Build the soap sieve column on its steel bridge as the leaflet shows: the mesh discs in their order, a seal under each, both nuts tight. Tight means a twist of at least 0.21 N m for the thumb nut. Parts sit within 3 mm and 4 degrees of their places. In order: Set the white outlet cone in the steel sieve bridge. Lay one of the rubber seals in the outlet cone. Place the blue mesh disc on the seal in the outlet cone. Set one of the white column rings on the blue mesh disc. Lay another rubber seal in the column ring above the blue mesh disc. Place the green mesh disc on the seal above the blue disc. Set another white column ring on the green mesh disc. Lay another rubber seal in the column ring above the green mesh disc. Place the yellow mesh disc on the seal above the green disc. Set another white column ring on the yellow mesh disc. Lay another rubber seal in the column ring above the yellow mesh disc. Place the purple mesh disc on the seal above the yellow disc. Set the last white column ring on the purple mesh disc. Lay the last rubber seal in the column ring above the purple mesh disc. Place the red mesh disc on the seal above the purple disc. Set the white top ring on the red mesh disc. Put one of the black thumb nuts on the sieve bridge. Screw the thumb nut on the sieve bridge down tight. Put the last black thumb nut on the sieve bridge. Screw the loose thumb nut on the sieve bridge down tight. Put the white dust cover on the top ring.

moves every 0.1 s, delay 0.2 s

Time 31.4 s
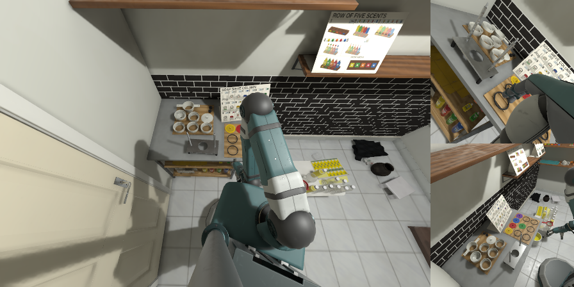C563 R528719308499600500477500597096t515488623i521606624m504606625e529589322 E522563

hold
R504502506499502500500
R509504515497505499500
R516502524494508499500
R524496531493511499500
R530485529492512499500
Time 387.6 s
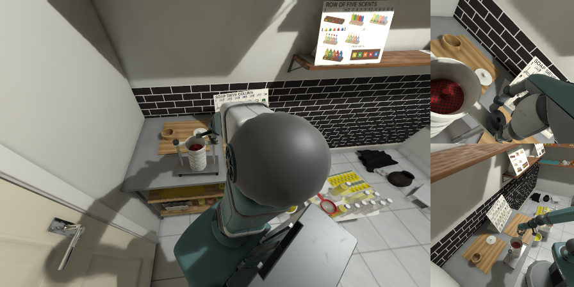C549 R494634370500600500487500599006t500532625i530561625m506545569e512533269 E461549

Rt514511497i492491496
Rt513512497i493489497
Rt512513497
Rt506500499i497501500
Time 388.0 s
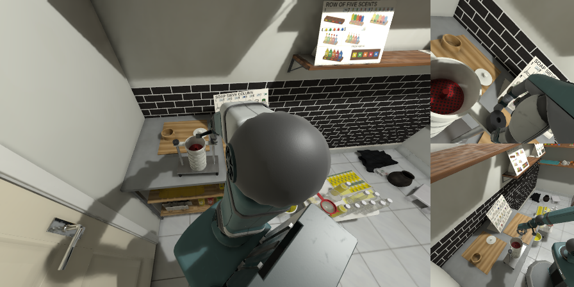C549 R494635370500600500487500599012t506527625i523565625m506545569e512533269 E461549

Rt504497500i499503500
Rt502495500i499505500
Rt498497500i501504500
Rt490499500i508501500
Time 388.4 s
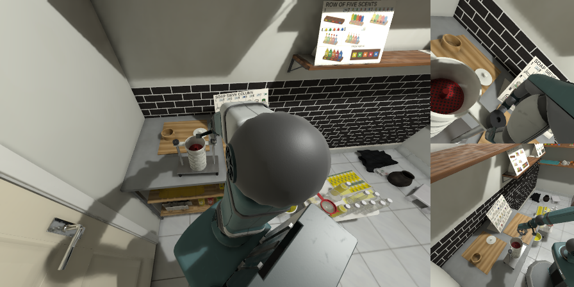C549 R494634370500600500486500599017t515524625i515568625m506545569e512533269 E461549

Rt483504500i515496500
Rt482508500i517492500
Rt489510499i512491499
Rt499512499i502490498
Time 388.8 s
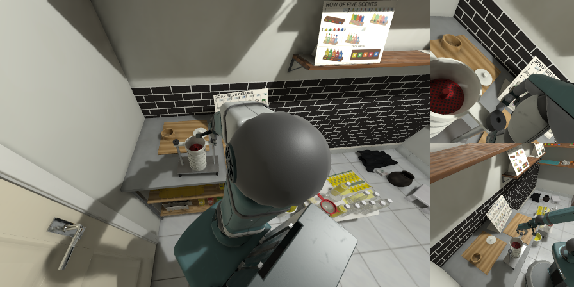C549 R494634370500600500487500599021t508522625i522571625m506545569e512533269 E461549

Rt508513499i495488497
Rt510513499i492487497
Rt511508500i493491498
Rt511507500
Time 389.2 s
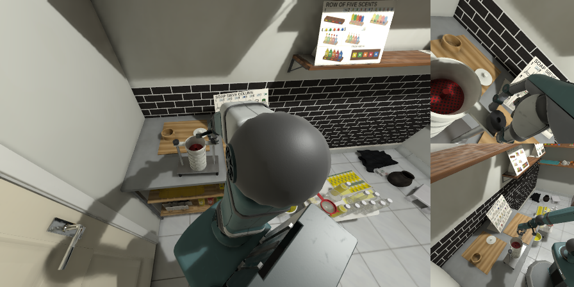C549 R495634370500600500487500599005t498533624i532560624m506545569e512533269 E461549

Rt512507499i493492496
Rt513508498i493492496
Rt514509497i492492496
Rt515510497i492491496
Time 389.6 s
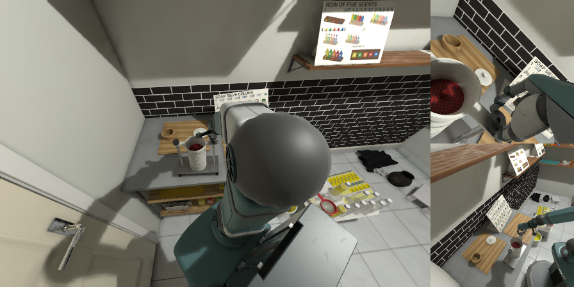C549 R494634370500600500487500599007t501531625i529561625m506545569e512533269 E461549

Rt514512497i492490497
Rt513513497
hold
Rt504499500i498502500
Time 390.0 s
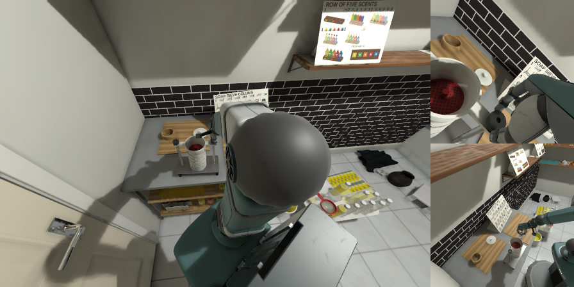C549 R494634370500600500487500599014t510526625i519566625m506545569e512533269 E461549

Rt502495500i498505500
Rt500495499
Rt494497499i505503499
Rt486502500i513498500
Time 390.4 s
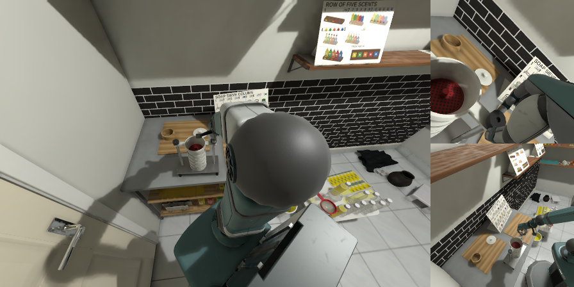C549 R494634370500600500487500599018t516524625i515569625m506545569e512533269 E461549

Rt482507500i518493500
Rt485510500i514491500
Rt495511500i506490499
Rt505513500i497489498
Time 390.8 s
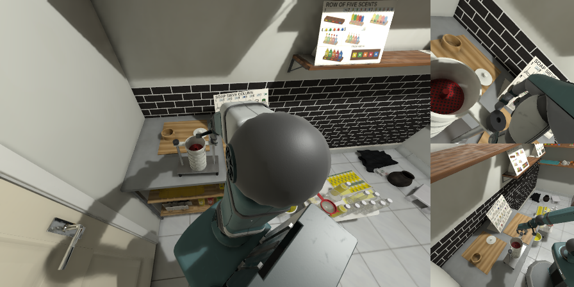C549 R494634370500600500487500599019t504523625i526569625m506545569e512533269 E461549

Rt510514499i492487497
Rt512508500i493491498
Ri494491497
Rt512507499i494492496
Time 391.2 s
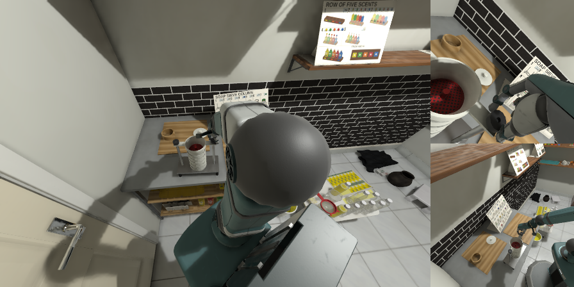C549 R495634370500600500487500599005t499533625i531560625m506545569e512533269 E461549

Rt513508498i493492496
Rt514509497i492492496
Rt514510497i492492496
Rt514511497i492490497
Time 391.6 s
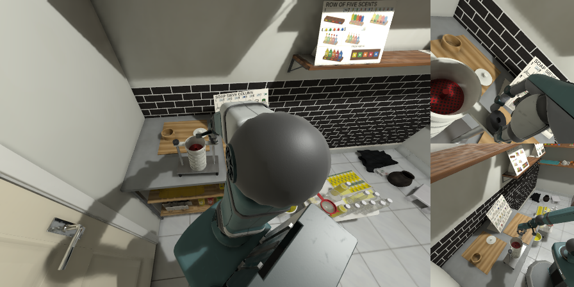C549 R494634370500600500487500599008t502530625i528562625m506545569e512533269 E461549

Rt513513497i493489497
Rt511514496
R500500500t505500500i497501500
Rt503497500i499504500
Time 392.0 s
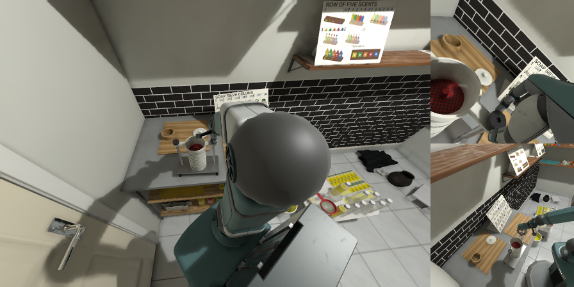C549 R494634370500600500486500599015t512526625i517566625m506545569e512533269 E461549

Rt501495500i499505500
Rt497497499i503504499
Rt489500499i510500499
Rt482505500i516495500
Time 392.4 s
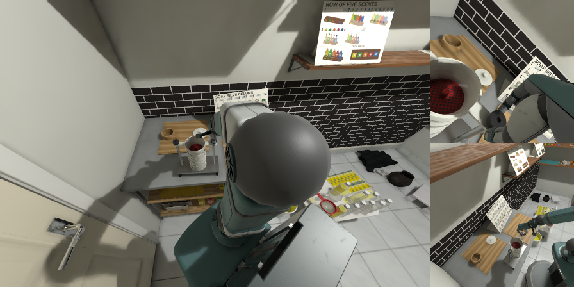C549 R494635370500600500487500599019t516523625i514570625m506545569e512533269 E461549

Rt482509500i516492500
Rt490510500i509491500
Rt501512500i500489499
Rt509514499i494487497
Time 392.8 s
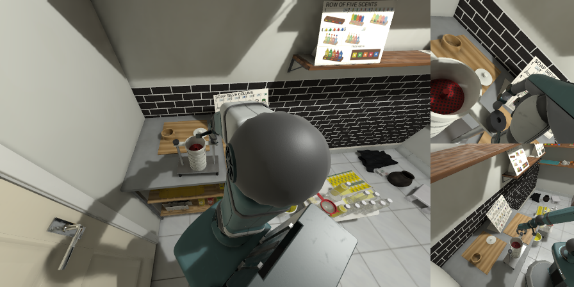C549 R494635370500600500487500599016t500525625i530567625m506545569e512533269 E461549

Rt511513499i493488497
Rt512508500i494491497
Rt512507499i493492497
Rt513507499
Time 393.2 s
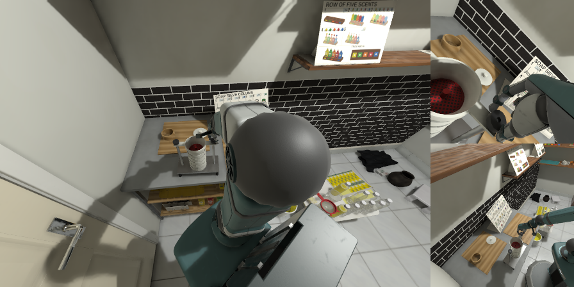C549 R494635370500600500487500599004t499533625i531560625m506545569e512533270 E461549

Rt514508498i492492496
Rt514509497i492492496
Rt515510497i492491496
Rt514512496i493490496
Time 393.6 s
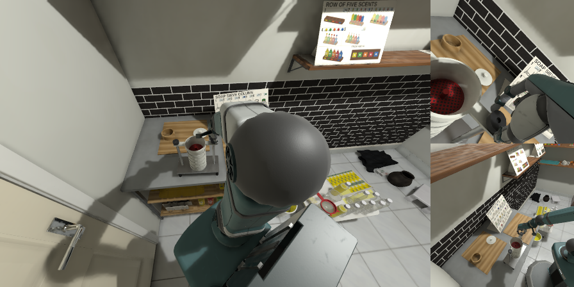C549 R494635370500600500487500599009t502529625i527562625m506545569e512533269 E461549

Rt512513496
Ri497488497
Rt504498500i498503500
Rt502495500i498506500
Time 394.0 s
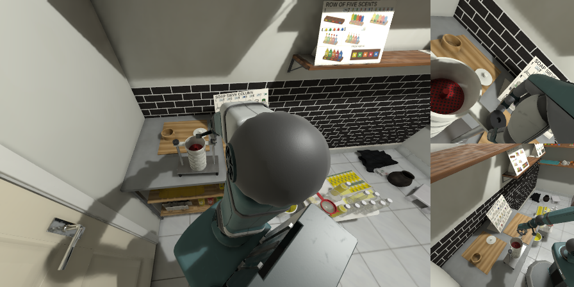C549 R494635370500600500486500599015t513526625i517566625m506545569e512533269 E461549

Rt499496500i500505500
Rt492498500i507502500
Rt485503500i515497500
Rt482508500i518493500
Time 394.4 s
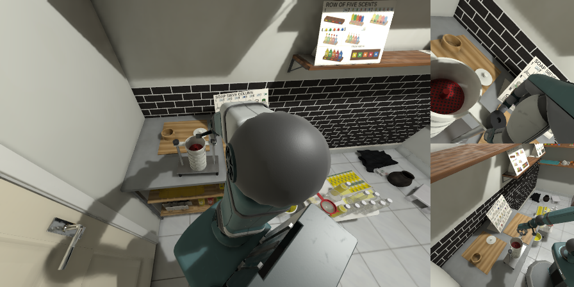C549 R494635370500600500487500599021t516522625i514571625m506545569e512533270 E461549

Rt487510500i513491500
Rt496511500i503490499
Rt506513499i495488497
Rt511514499i492487496
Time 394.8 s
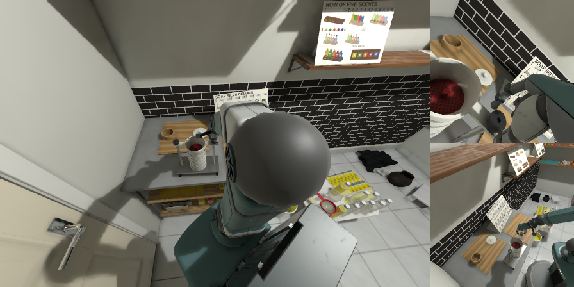C549 R494635370500600500487500599013t498527625i533566625m506545569e512533269 E461549

Rt512508500i494491498
Ri494492498
Rt512507499i493492497
Rt513508498i492492496
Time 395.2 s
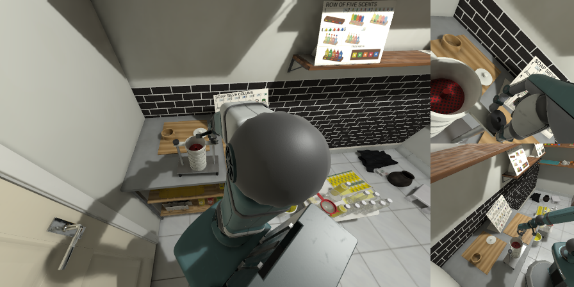C549 R494635370500600500487500599005t499533625i531560625m506545569e512533270 E461549

Rt514509497i492492496
Rt514510497i492491496
Rt514512496i493490496
Rt512513496i494489496
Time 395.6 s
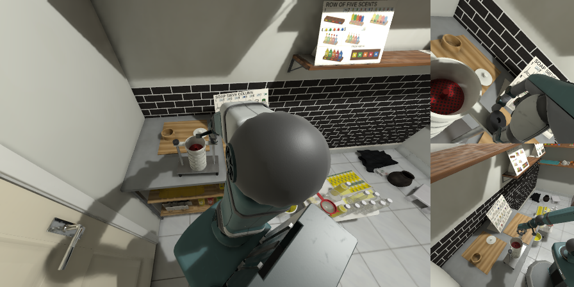C549 R494635370500600500487500599011t504528625i525563625m506545569e512533269 E461549

Rt511514497i497488497
Rt505499500i497502500
Rt503496500i499505500
Rt501496500i499505500
